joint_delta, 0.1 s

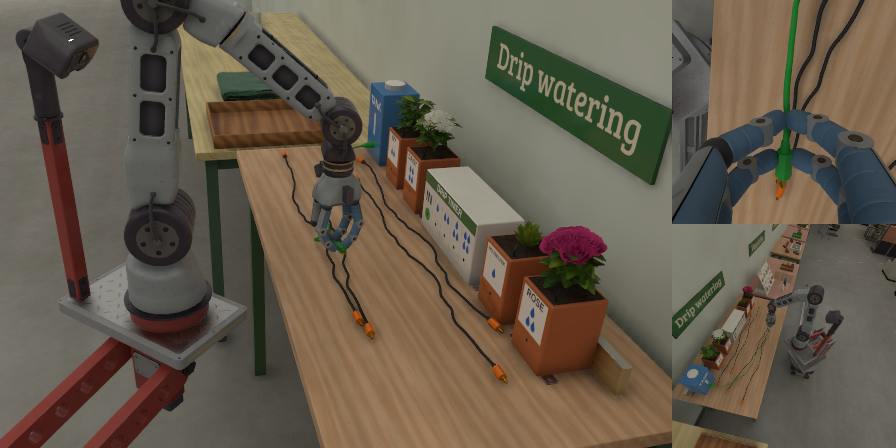R joints 52 -1 132 -1 49 -21, 516 -269 115, -1 0 -100, 86 -51 -1, 0, tips 19 -4 147, 18 9 148, -18 12 145, -18 -12 145. Torso joints 329. Base. Camera -491 -859 777, 76 45 -47, 52 -85 4

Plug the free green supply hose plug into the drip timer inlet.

R482494486501519468500t500532477i500455464m500459472r500540473 B500500500
